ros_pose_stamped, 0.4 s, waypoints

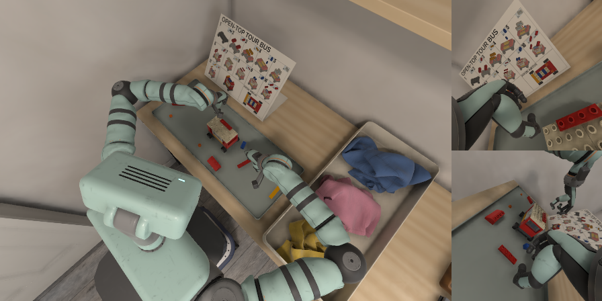R 475 10 89, 0 2 -100, 23 97 2, 15, tips 14 20 90, 14 58 92, 5 37 63. L 553 265 134, 0 0 -100, -97 -25 0, 15, tips 14 -20 91, 14 -59 92, 5 -36 62. Base. Camera 227 -146 897, 24 31 -92, 72 -69 -4
right_pose: {position: {x: 0.4750, y: 0.0103, z: 0.0886}, orientation: {x: -0.117, y: -0.993, z: -0.011, w: 0.000}}
right_gripper: {position: 0.0147}
right_thumb: {thumb_x: 0.0137, thumb_y: 0.0202, thumb_z: 0.0904}
right_index: {index_x: 0.0141, index_y: 0.0584, index_z: 0.0917}
right_middle: {middle_x: 0.0052, middle_y: 0.0365, middle_z: 0.0626}
left_pose: {position: {x: 0.5526, y: 0.2646, z: 0.1342}, orientation: {x: 0.792, y: -0.611, z: 0.000, w: 0.000}}
left_gripper: {position: 0.0148}
left_thumb: {thumb_x: 0.0137, thumb_y: -0.0200, thumb_z: 0.0908}
left_index: {index_x: 0.0140, index_y: -0.0586, index_z: 0.0915}
left_middle: {middle_x: 0.0053, middle_y: -0.0362, middle_z: 0.0623}
base: {forward: 0.0000, left: 0.0000, turn_left: 0.000}

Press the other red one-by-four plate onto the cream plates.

right_pose: {position: {x: 0.4753, y: 0.0492, z: 0.0349}, orientation: {x: -0.119, y: -0.993, z: -0.015, w: -0.002}}
right_gripper: {position: 0.0145}
right_thumb: {thumb_x: 0.0137, thumb_y: 0.0208, thumb_z: 0.0906}
right_index: {index_x: 0.0136, index_y: 0.0582, index_z: 0.0918}
right_middle: {middle_x: 0.0052, middle_y: 0.0363, middle_z: 0.0627}
left_pose: {position: {x: 0.5659, y: 0.3149, z: 0.1365}, orientation: {x: 0.873, y: -0.488, z: 0.000, w: 0.000}}
left_gripper: {position: 0.0147}
left_thumb: {thumb_x: 0.0138, thumb_y: -0.0196, thumb_z: 0.0910}
left_index: {index_x: 0.0140, index_y: -0.0579, index_z: 0.0914}
left_middle: {middle_x: 0.0053, middle_y: -0.0364, middle_z: 0.0617}
